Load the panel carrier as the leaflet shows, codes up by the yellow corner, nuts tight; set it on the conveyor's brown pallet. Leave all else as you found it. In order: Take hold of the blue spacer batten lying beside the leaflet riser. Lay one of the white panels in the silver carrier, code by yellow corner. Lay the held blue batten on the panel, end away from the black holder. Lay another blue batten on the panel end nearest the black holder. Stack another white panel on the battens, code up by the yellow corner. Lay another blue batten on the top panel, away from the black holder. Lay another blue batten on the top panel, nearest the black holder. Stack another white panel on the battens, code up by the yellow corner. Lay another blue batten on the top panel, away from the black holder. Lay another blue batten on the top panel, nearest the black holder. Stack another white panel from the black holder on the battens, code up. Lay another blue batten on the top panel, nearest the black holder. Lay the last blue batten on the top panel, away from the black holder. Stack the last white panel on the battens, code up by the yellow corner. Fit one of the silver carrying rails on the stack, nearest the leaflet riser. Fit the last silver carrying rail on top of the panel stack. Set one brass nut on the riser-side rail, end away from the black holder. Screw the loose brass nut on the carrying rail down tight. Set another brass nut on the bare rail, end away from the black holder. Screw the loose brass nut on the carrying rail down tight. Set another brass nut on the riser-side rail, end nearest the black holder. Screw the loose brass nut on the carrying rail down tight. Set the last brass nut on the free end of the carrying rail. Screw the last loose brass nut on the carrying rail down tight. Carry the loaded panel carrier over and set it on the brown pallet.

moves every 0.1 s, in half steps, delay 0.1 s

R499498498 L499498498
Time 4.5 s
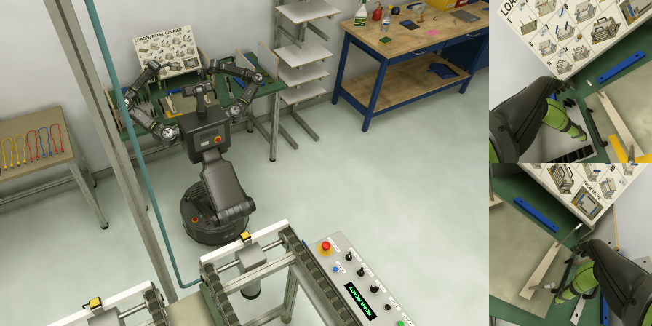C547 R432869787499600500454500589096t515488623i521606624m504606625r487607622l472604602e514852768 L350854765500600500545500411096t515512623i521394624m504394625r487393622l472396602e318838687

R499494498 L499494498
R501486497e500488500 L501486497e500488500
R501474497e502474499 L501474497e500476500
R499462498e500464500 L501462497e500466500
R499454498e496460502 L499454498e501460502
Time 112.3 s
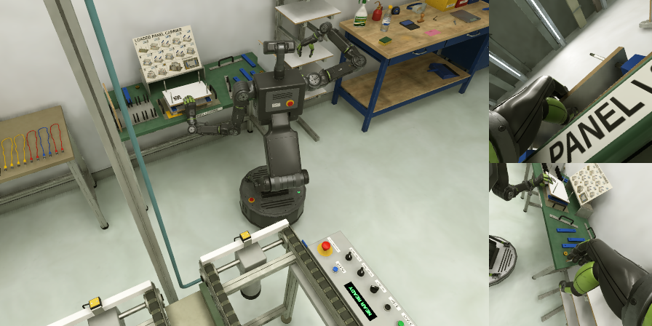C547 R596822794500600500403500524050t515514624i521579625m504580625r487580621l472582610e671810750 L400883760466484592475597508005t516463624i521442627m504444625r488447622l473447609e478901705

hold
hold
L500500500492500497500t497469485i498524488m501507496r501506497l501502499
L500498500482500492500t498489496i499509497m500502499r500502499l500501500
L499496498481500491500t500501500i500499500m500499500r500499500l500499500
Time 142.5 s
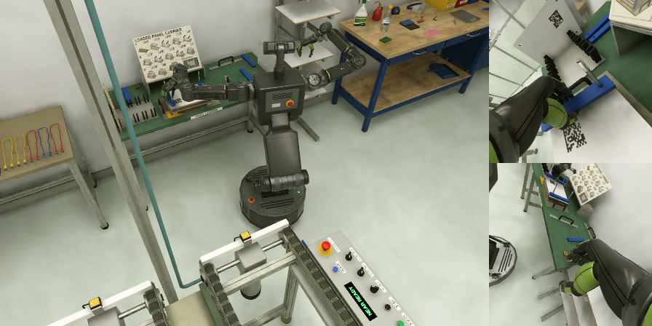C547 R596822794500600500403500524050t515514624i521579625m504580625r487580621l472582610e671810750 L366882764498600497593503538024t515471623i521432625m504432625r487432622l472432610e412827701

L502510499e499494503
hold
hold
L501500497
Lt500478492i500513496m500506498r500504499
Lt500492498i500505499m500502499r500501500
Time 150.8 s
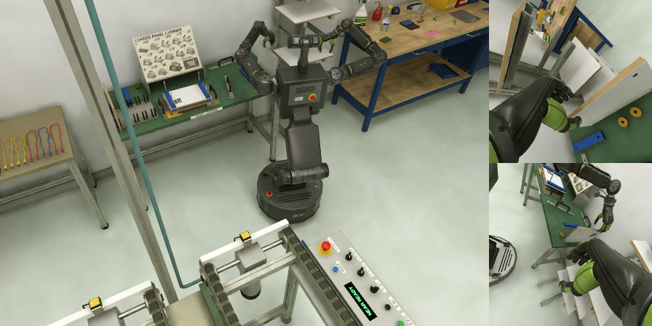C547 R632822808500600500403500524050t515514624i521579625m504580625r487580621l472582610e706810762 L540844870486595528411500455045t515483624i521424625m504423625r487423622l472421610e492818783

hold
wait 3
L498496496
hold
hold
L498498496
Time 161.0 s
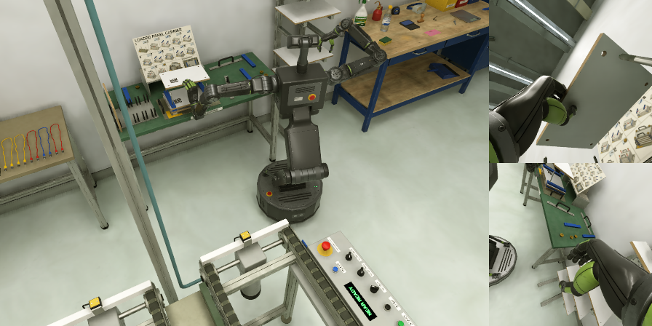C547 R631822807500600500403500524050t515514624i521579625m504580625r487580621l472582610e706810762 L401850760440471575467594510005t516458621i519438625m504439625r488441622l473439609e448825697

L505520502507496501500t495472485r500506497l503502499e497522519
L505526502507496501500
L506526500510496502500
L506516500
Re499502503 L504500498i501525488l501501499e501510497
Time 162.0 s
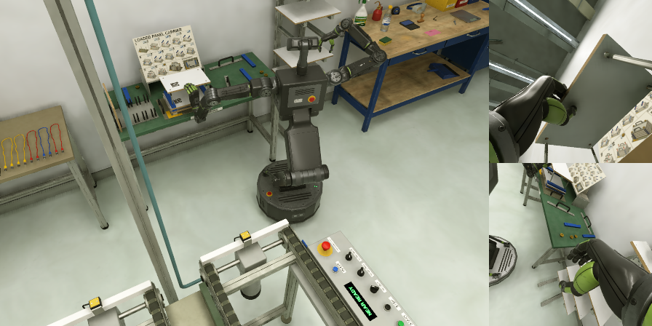C547 R631822807500600500403500524050t515514624i521579625m504580625r487580621l472582610e705810762 L402856760438467572466593514005t515459622i519438625m504439625r487440622l473437609e448833699

Li501524488
Li504526487
hold
Lt499472485i500523489l500503499
L503488501t499471485i498521491l499503499
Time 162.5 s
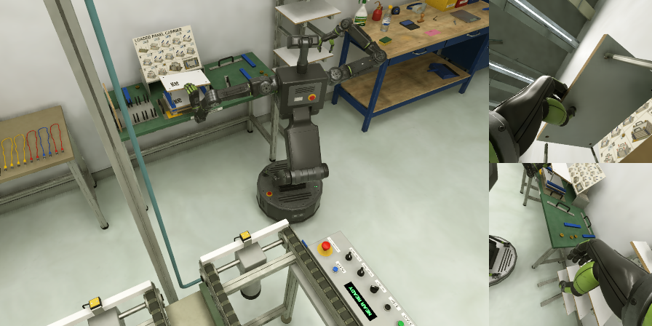C547 R631822807500600500403500524050t515514624i521579625m504580625r487580621l472582610e706810763 L401857760438467571466593513006t513460622i523439624m504439625r487440622l474436609e448834697

L502484499506500500500i497519491m500510495
L502490499508500499500
L502500499511500500500
L501502497511500500500t501470485i498519491
hold
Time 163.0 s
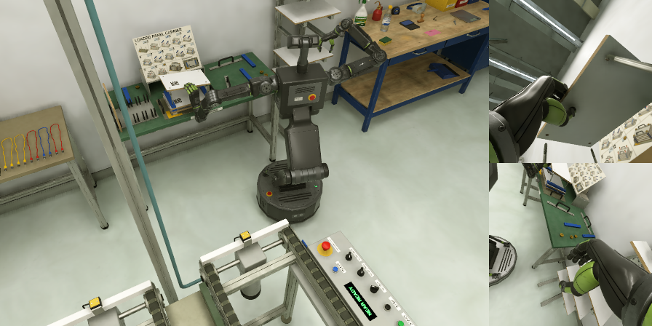C547 R631822807500600500403500524050t515514624i521579625m504580625r487580621l472582610e706810763 L401857760438465570467593518006t513460622i523440624m504439625r487439622l473435609e449837697

hold
L504486498506500498500
L504482498507500495500t502470485
L504492498510500494500
L503504497512500493500t503469484i496517492r502509496l501505499
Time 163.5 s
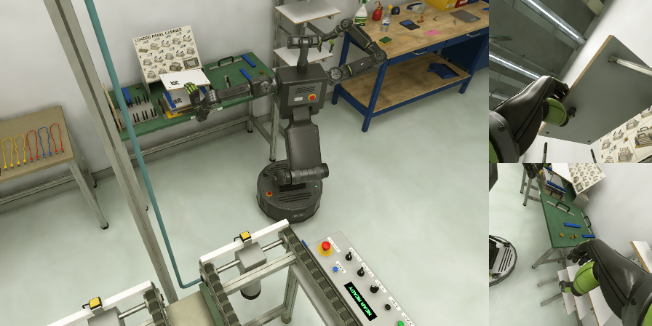C547 R631822808500600500403500524050t515514624i521579625m504580625r487580621l472582610e706810763 L402855760436464568471593521006t513461622i524441624m504439625r487438622l473435609e448835697

L502504499510500494500
L502498499
Lt504469484i499520491
hold
L504494500
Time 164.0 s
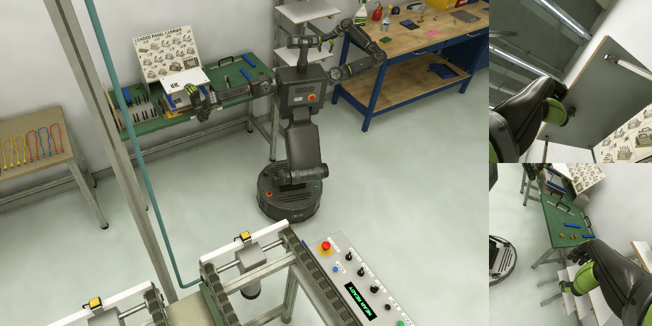C547 R631822807500600500403500524050t515514624i521579625m504580625r487580621l472582610e706810763 L402857759435464567474593525006t513461622i522439624m504439625r488439622l472436609e449837697

hold
hold
L503498501502500504500t505469485r500507497
hold
L503498501502500504500
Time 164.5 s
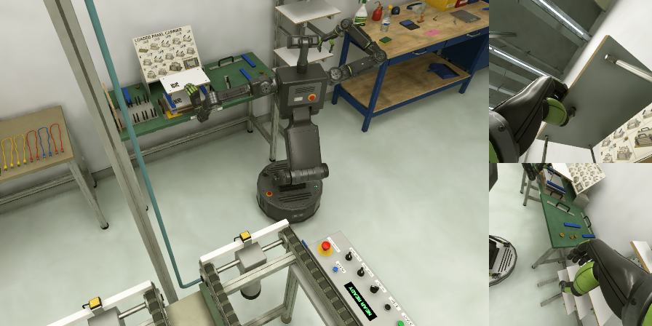C547 R631822807500600500403500524050t515514624i521579625m504580625r487580621l472582610e706810763 L402857760435464567473593524006t513461622i522439624m504439625r487439622l473436609e449838697

L504500500502500504500
L504504498502500504500
L502506499
L503506501t505469484l502503500
L504502498
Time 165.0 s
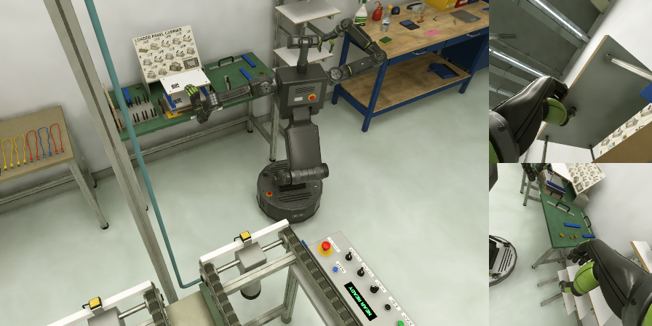C547 R631822807500600500403500524050t515514624i521579625m504580625r487580621l472582610e706810763 L402860760436463567472593524006t514461622i522439624m504439625r487439622l473436609e450841697

L504498498
hold
hold
Lt506469484i498521490r501508497l501504499
hold
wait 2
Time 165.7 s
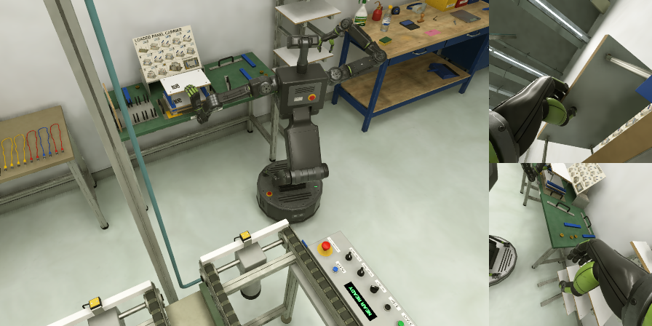C547 R631822807500600500403500524050t515514624i521579625m504580625r487580621l472582610e706810763 L402860759436463567472593524006t515461622i526440624m504440625r487439622l474436609e450841697

hold
L504494500498502501500
L503496501494502500500t506468483
L503506501
L503518501499500503500
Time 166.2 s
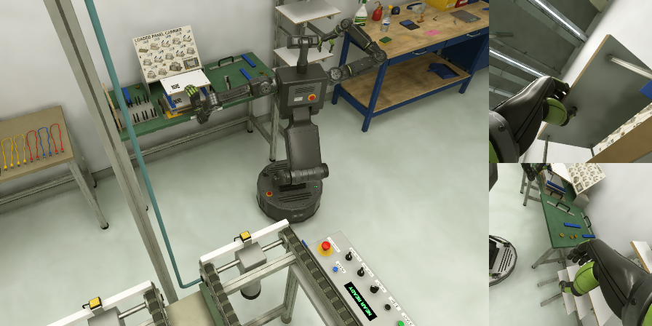C547 R631822807500600500403500524050t515514624i521579625m504580625r487580621l472582610e706810762 L402861759436466569473594521006t516461622i527440624m504440624r487440622l474437609e450840697

L503526501i493522489e514536492
L504526500e515538489
L504514500e511524491
Le505510496
hold
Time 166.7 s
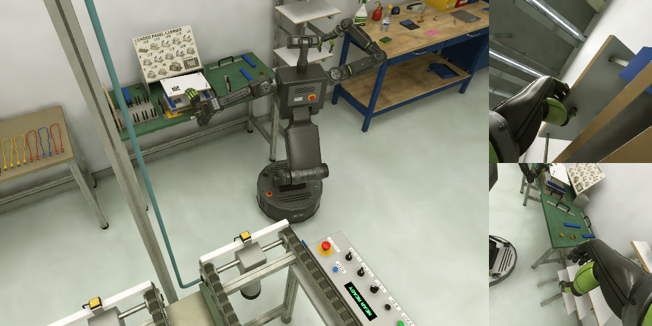C547 R631822807500600500403500524050t515514624i521579625m504580625r487580621l472582610e706810763 L402866759436466569472594520006t515462623i525441624m504440624r487440622l474437609e452847695

Lt507467482l502502499
L503496501502502499500
L503496501498502494500
L503496501496500491500t508467482l501501500
L503494501495500489500e496474491
L503494501495502489500
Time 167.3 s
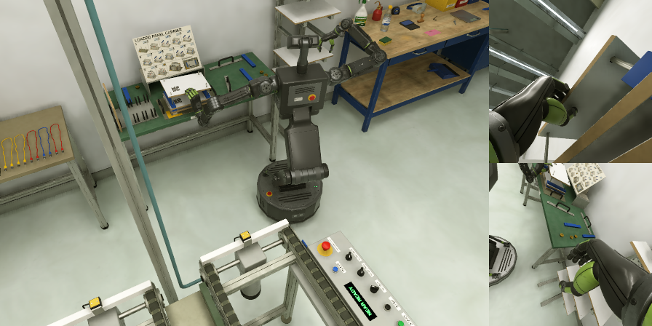C547 R631822807500600500403500524050t515514624i521579625m504580625r487580621l472582610e706810763 L402866759434472570478596517006t515462623i525441624m504440624r487439622l475436609e451843694

L503494501499502492500
hold
hold
L502516499500500500500
L502536499499500498500
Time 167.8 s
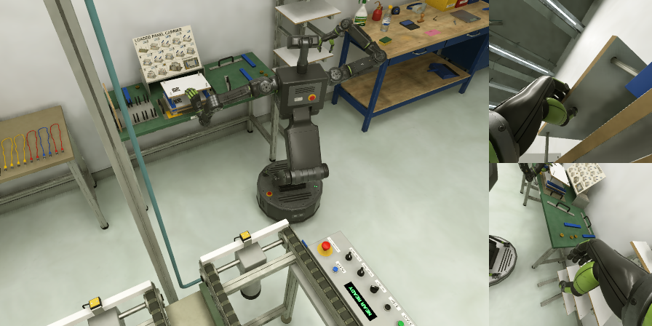C547 R631822807500600500403500524050t515514624i521579625m504580625r487580621l472582610e706810763 L402868759433476570482597515006t516462623i525441624m504440624r487440621l475437609e451843694

L502544499497500497500t508466481i495522489l499501500
L502536499495502498500
L502520499497502497500
Li501520491l499500500
hold
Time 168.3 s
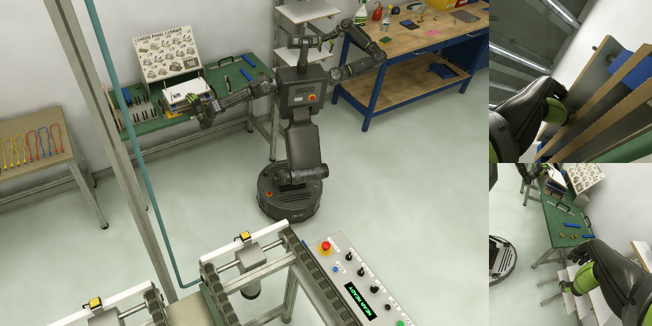C547 R632822807500600500403500524050t515514624i521579625m504580625r487580621l472582610e706810763 L402876759433481572485598512006t516461623i518440624m504440624r487441621l474437609e453849693

hold
L504500500490500498500t505474488i499516494m501507497r501505498l500501500
L504498500482500492500t501491497i499505498m500502499r500502499
L503496501478500489500t499501500i499499500m500499500r500499500l500499500
L503494501478500489500t500501500r500498500l500499500
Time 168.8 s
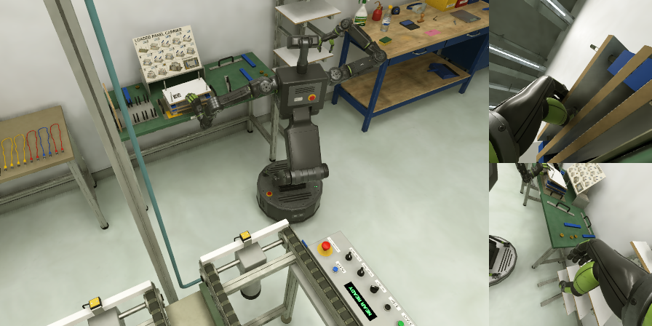C547 R631822807500600500403500524050t515514624i521579625m504580625r487580621l472582610e706810763 L402877759432493573490599500008t516464623i520440624m504440624r488441621l473438609e450841693

L503494501476500490500m500499500
L501498502471500488500
L501500502471500486500i500502500
L503500501471500488500t500496499i500503500
L504504498479500491500t500494498m500501500
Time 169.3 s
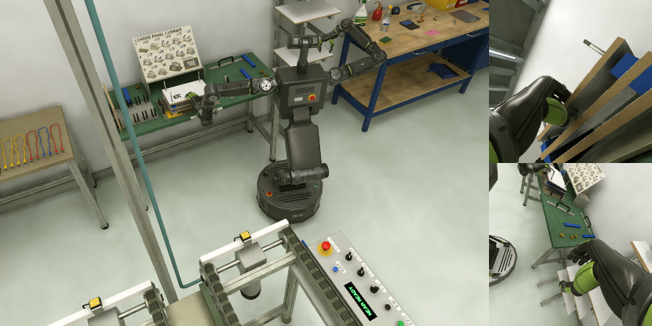C547 R631822807500600500403500524050t515514624i521579625m504580625r487580621l472582610e706810763 L402878759433520572501597474012t516467624i519440624m504439624r488440621l473437609e447822701

L505508496487500495500
L509506485t500493497
L515502472t500493497
L519500462t500493497i501502499
L521494457i501503499
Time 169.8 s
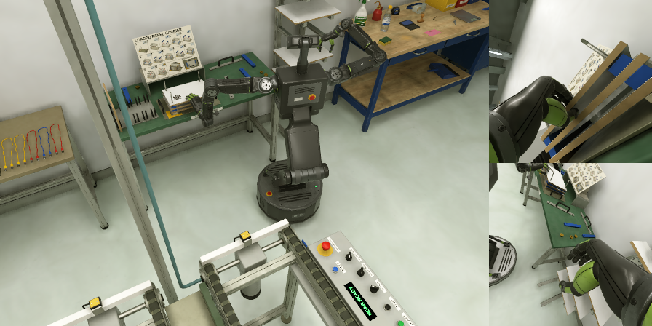C547 R631822808500600500403500524050t515514624i521579625m504580625r487580621l472582610e706810763 L404881754434526570504595469010t517465623i520439625m504440624r488440621l473437609e447819703

L523494451t499492497i501504498
L523494451i500503499
L516496470t499505502i500498501m500499501r500498500l500499500
Lt499509504i500496502m500498501r500498501
Lt499509504
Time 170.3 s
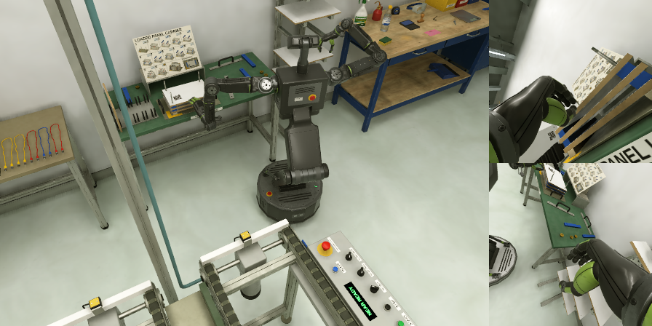C547 R632822807500600500403500524050t515514624i521579625m504580625r487580621l472582610e706810763 L408880745434526570504595469008t515463622i520440625m504439625r488438621l473436609e447818704

Li500498501l500499500
Lt500503500m500499500
Lt500501500i501499500
L500500500
hold
hold
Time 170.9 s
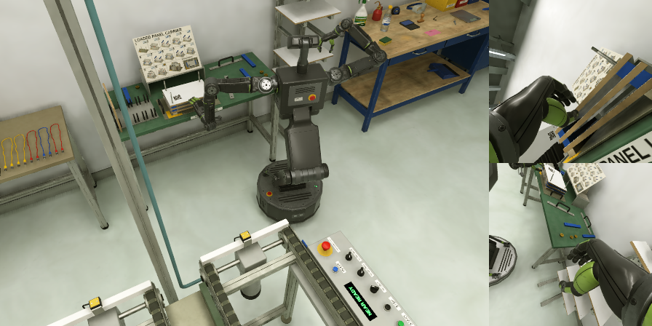C547 R632822807500600500403500524050t515514624i521579625m504580625r487580621l472582610e706810763 L408880745434525570504595469015t515468624i521438625m504438625r488438622l473435609e447818704

hold
R505508496 L501478502t500512500i500488500m500488500r500489500l500488500e502478504
R507516491500498500500 L501456502t500517500i500483500m500483500r500483500l500487500e504458498
R510522487 L503442501l500488500e508442492
R511526485500498500500 L503424501500498500500l500493500e514428488
R511526485500498500500 L505404507504494500500l500495500e522412485
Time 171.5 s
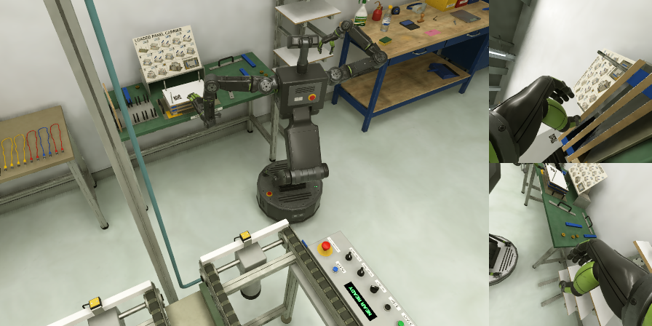C547 R633826805500600500403500523050t515514624i521579625m504580625r487580621l472582610e707814759 L408871745434526570504595469047t515484624i521422625m504422625r488422622l473422609e448806703

R507516491 L512402523517482504500r500499500e522434469
L517412541528470506500l500499500e517468456
L513420538529460503500e514492449
L508426525526456500500e510500457
L507438512518452497500e506502472
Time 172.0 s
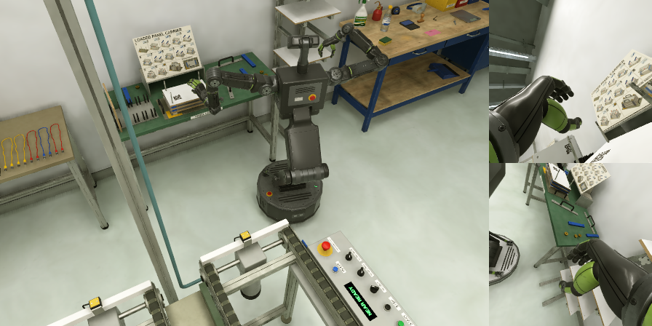C547 R634829804500600500403500522050t515514624i521579625m504580625r487580621l472582610e708815758 L410846752417512555507599489049t515486624i521421625m504421625r488420622l472418609e453797692

L506452504511450489500e503502486
L505466502501452480500
L507478501492458475500
L510492502483464470500
L511504506478470463500
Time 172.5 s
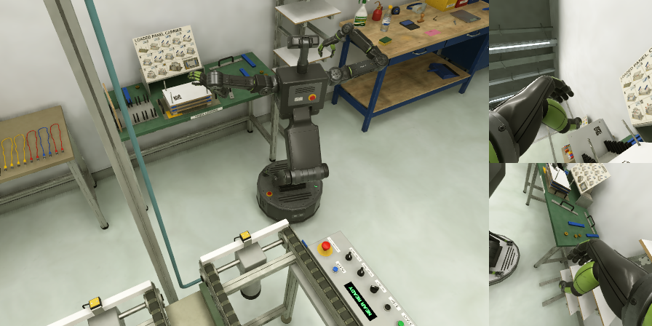C547 R634829804500600500403500522050t515514624i521579625m504580625r487580621l472582610e708815758 L411837752405526515525597497049t515485624i521421625m504421625r488420622l472418609e454797688

L515514511472480459500
L518520517468488459500
L522522521466496460500
L526524526464504461500
L530522531465512462500
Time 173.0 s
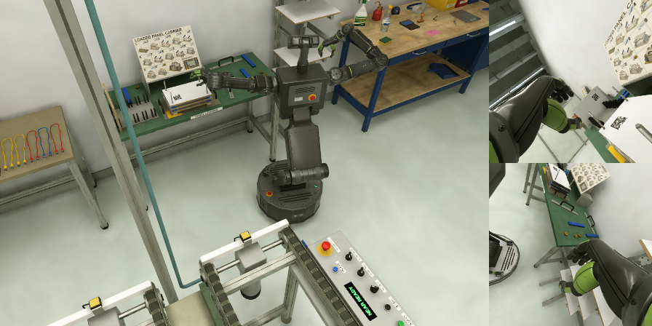C547 R634829803500600500403500522050t515514624i521579625m504580625r487580621l472582610e708815758 L417843755420559490560577477049t515485624i521421625m504421625r488420622l472418609e454798687

L533522534466516464500
L536520535465522467500
L538518534467526466500
L540514533467528468500
L542512533468530470500
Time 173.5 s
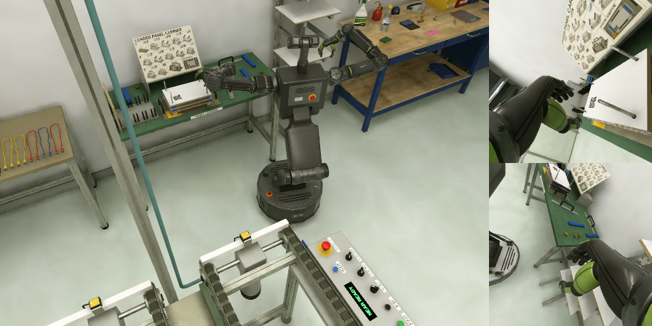C547 R634829804500600500403500522050t515514624i521579625m504580625r487580621l472582610e708815758 L427850764440578481572541444049t515485624i521421625m504421625r488420622l472418609e453800688

L543508532471534471500
L546506533473536472500
L550502531474538474500
L551498529476540473500e496508510
L555494527479542474500
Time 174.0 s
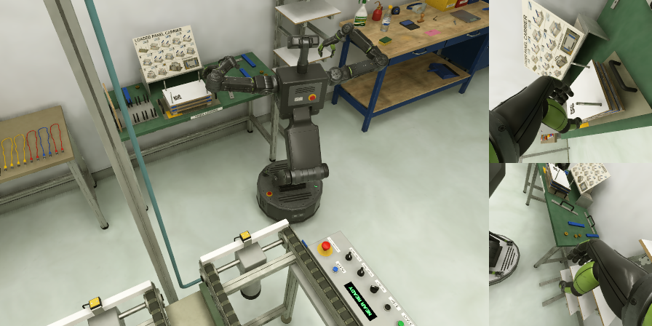C547 R634829804500600500403500522050t515514624i521579625m504580625r487580621l472582610e708815758 L440852772454585476554505416049t515485624i521421625m504421625r488420622l472418609e452803691

L556492525481542475500
L557488524484544476500
L559484521484544476500
L560480521486544477500e483550533
L557478518489544479500e490526528
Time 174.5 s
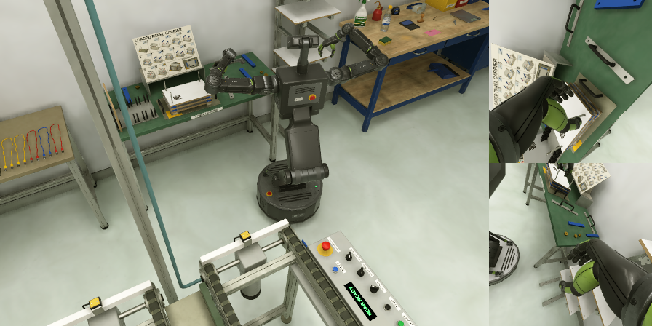C547 R634829804500600500403500522050t515514624i521579625m504580625r487580621l472582610e708815758 L457849779464591478514481403049t515485624i521421625m504421625r488420622l472418609e448812697

L557474513491544478500e501478513
L564468513495546476500
L567460511497548477500
L567456509499548477500
L566454507501548476500
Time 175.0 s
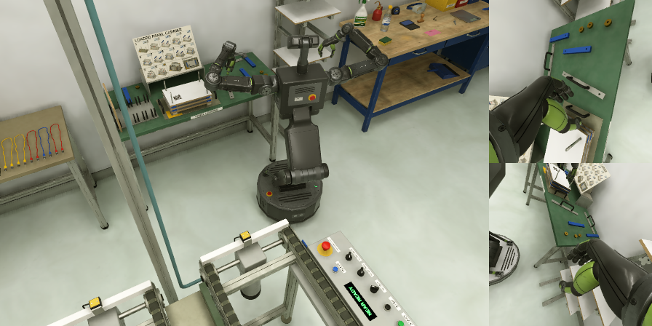C547 R634829804500600500403500522050t515514624i521579625m504580625r487580621l472582610e708815758 L474841782475596485467477408049t515485624i521421625m504421625r488420622l472418609e450802700

L564452504503546477500
L565446499507546475500
L563444496507546475500
L557448496508540477500
L549454497508534482500
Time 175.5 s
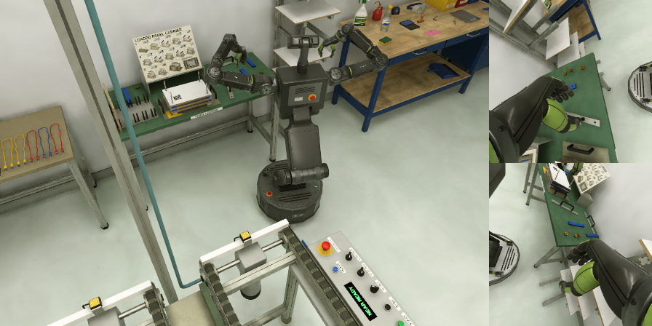C547 R634829804500600500403500522050t515514624i521579625m504580625r487580621l472582610e708815758 L492827783493600497427493432049t515485624i521421625m504421625r488420622l472418609e451796703

L530472499504522488500
L510490498
hold
hold
hold
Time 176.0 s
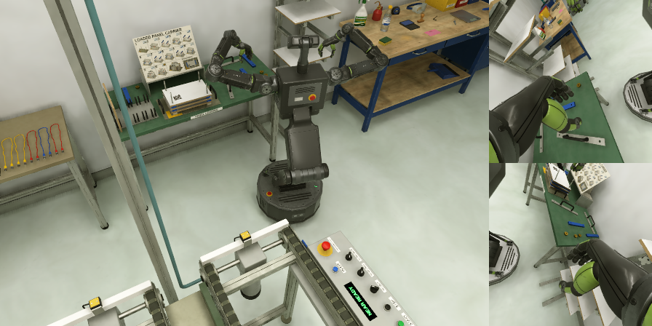C547 R634829804500600500403500522050t515514624i521579625m504580625r487580621l472582610e708815758 L498823783500600500419500442049t515485624i521421625m504421625r488420622l472418609e452795704

hold
hold
R503500501 L499500498
hold
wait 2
B500501501
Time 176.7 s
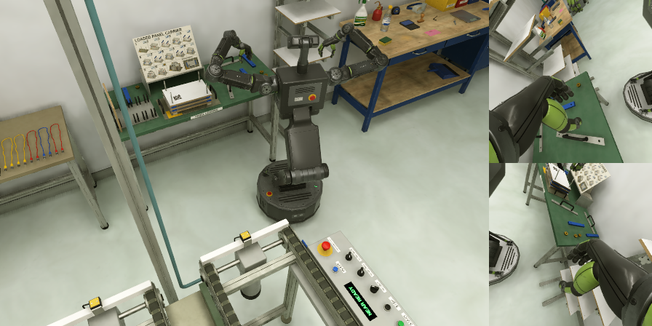C547 R634829804500600500403500522050t515514624i521579625m504580625r487580621l472582610e708815758 L497823783500600500419500441049t515485624i521421625m504421625r488420622l472418609e452795704

B502507503
B504517507
B506527512
B508536516
B510545519
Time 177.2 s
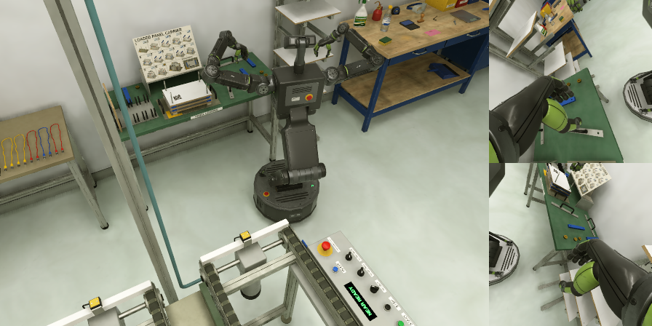C547 R620829806500600500402500519050t515514624i521579625m504580625r487580621l472582610e695815763 L485823780500600500421500439049t515485624i521421625m504421625r488420622l472418609e441796700

B511551522
B511556525
B512559527
B513561527
B513562527
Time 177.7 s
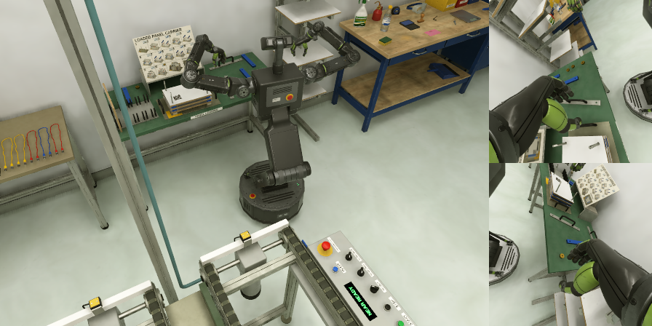C547 R580829809500600500400500510050t515514624i521579625m504580625r487580621l472582610e659815773 L447823771500600500427500431049t515485624i521421625m504421625r488420622l472418609e411795687

B512560526
B511557525
B511553524
B510546521
B508538517
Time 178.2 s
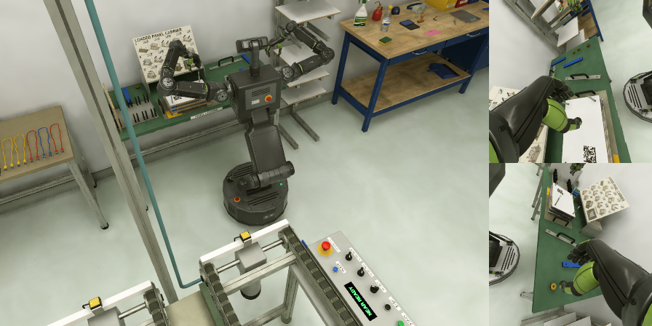C547 R539829808501600500400501501050t515514624i521579625m504580625r487580621l472582610e622815779 L410823757501600500434501425049t515485624i521421625m504421625r488420622l472418609e384795671

B506529513
B505520509
B503510505
hold
hold
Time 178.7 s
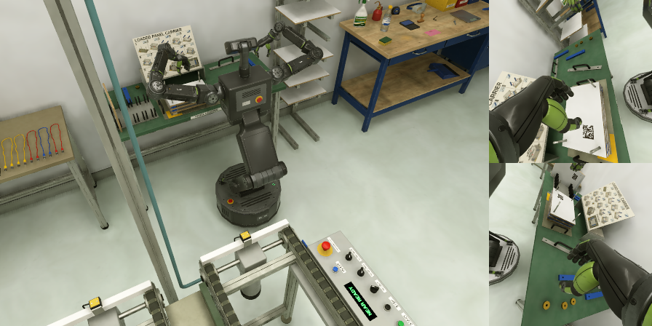C547 R527829807501600500400501498050t515514624i521579625m504580625r487580621l472582610e611815781 L400823753501600500436500423049t515485624i521421625m504421625r488420622l472418609e375795665

hold
hold
R495496498500498500500
hold
hold
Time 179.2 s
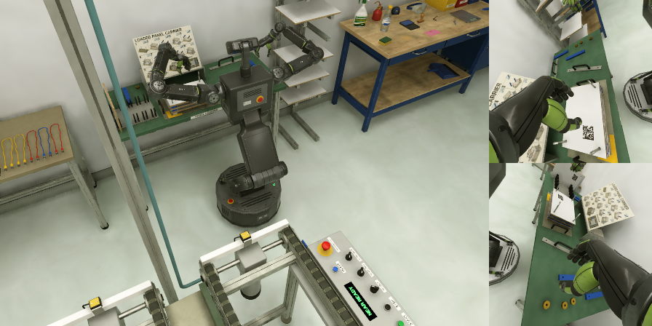C547 R527829807500600500400500497050t515514624i521579625m504580625r487580621l472582610e610815781 L400823753500600500436500423049t515485624i521421625m504421625r488420622l472418609e376795665

R502500499
hold
hold
R496512510500498500500
R489534526500494500500
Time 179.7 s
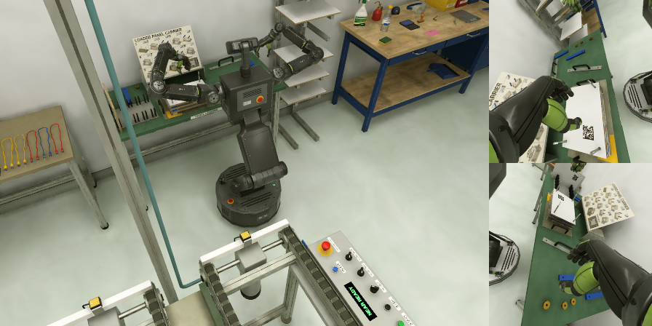C547 R527830808500600500400500496050t515514624i521579625m504580625r487580621l472582610e610815781 L400823753500600500436500423049t515485624i521421625m504421625r488420622l472418609e376795665

R482558540500490500500
R474572547500488500500
R470580549502488499500
R469582550502490499500
R467580552503490501500
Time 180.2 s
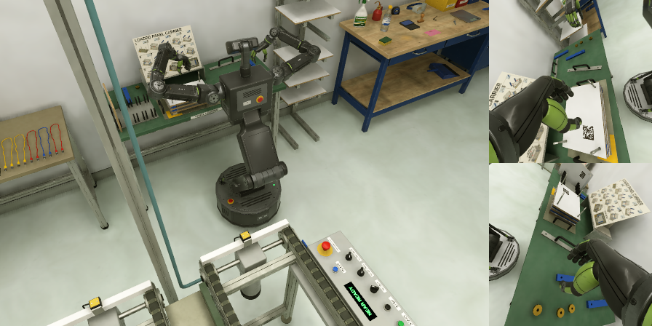C547 R520850820501600499401501486050t515514624i521579625m504580625r487580621l472582610e605815788 L400823753500600500436500423049t515485624i521421625m504421625r488420622l472418609e376795665

R466578553501488502500e461498542
R463572556500484500500e453496548
R459564562502482499500e439502556
R454560567503482501500e429506558
R453558569503480501500
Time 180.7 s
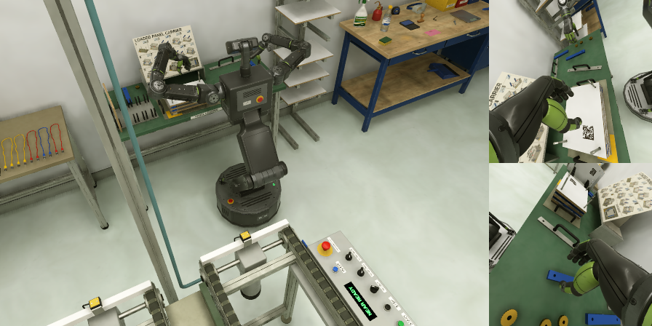C547 R509869837500600499404500471050t515514624i521579625m504580625r487580621l472582610e590816802 L400823753500600500436500423049t515485624i521421625m504421625r488420622l472418609e376795665

R454554567502480499500
R457554563502482499500
R465552551502484499500
R477548533502488499500
R488532518
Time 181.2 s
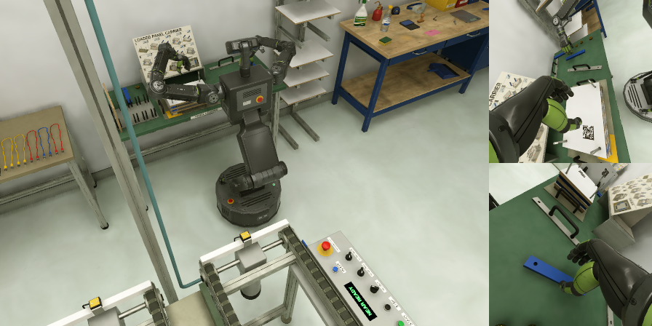C547 R498884853501600499410500456050t515514624i521579625m504580625r487580621l472582610e569823813 L400823753500600500436500423049t515485624i521421625m504421625r488420622l472418609e376795665

R498512505
R502500499501500502500
hold
Rt500501500i500499500m500499500r500499500
R504508500t500504500i500498500r500498500l501498500
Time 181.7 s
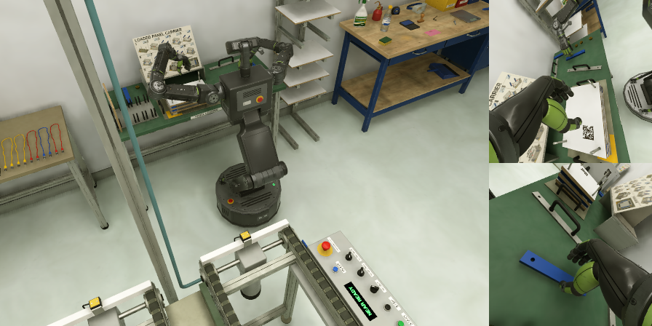C547 R497886853500600500410500456050t515514624i521579625m504579625r487580621l472582610e567825814 L400823753500600500436500423049t515485624i521421625m504421625r488420622l472418609e376795665

R509526501499498498500t501512498i500494499m500497499
R509536501497498499500t500506500i500497500m500498500e488512503
R504536500t500498500i500501500
R502532499
R502530499
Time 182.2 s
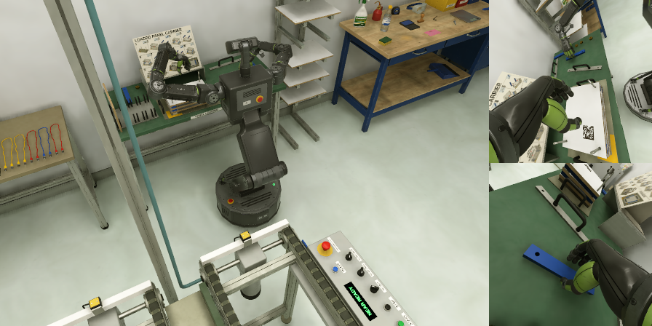C547 R499895854500600498411499455044t515518624i521577625m505577625r487578621l473580610e565828814 L400823753500600500436500423049t515485624i521421625m504421625r488420622l472418609e375795665

R502520499
hold
hold
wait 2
Rt500507500i500493500m499493500r500493500l500495500
Rt500512500i500488500m499488500r500488500l500490500
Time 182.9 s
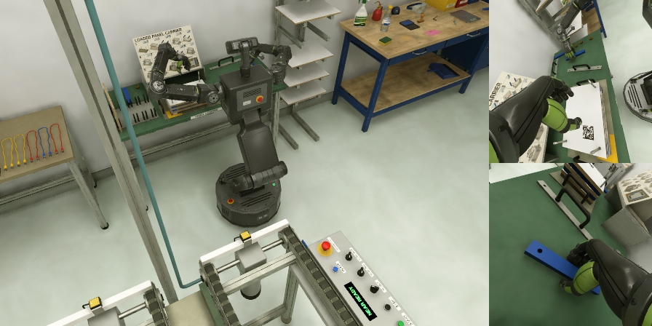C547 R499897854500600499411499455045t515517624i521577625m504577625r487578621l473580610e565830814 L400823753500600500436500423049t515485624i521421625m504421625r488420622l472418609e375795665

Ri500488500m500488500r500488500l500490500
Rt500504500i500498500m500499500r500494500l500493500
Rt502519494i499492497m501496498r500496500l500495500
Rt504535485i499484494m500492496r501496499
Rt505541480i499478492m500488495r501494498
